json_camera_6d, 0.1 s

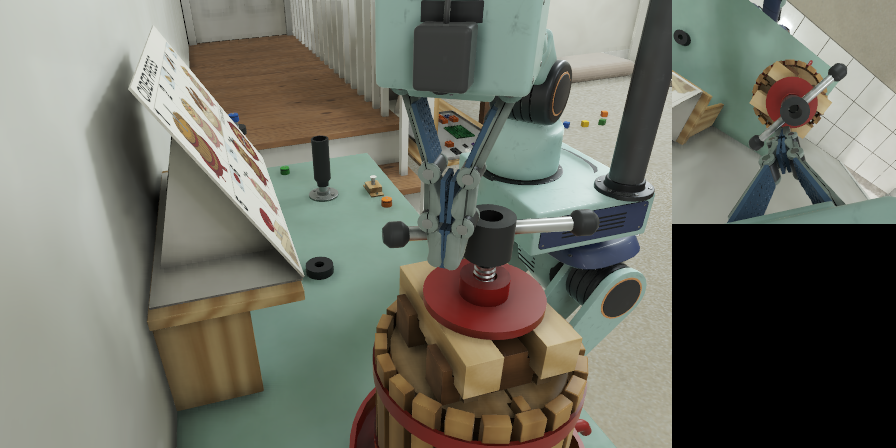R 86 13 394, 5 87 49, 91 17 -39, 0. Base. Camera 1317, -5 -86 -50
{"arm": {"position": [0.086, 0.013, 0.394], "rotation": [0.420, -0.466, 0.779, 0.906, 0.168, -0.388], "gripper": 0.000}, "base": [0.000, 0.000, 0.000]}

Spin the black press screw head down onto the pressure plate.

{"arm": {"position": [0.083, -0.005, 0.427], "rotation": [0.423, -0.464, 0.778, 0.905, 0.174, -0.388], "gripper": 0.000}, "base": [0.000, 0.000, 0.000]}
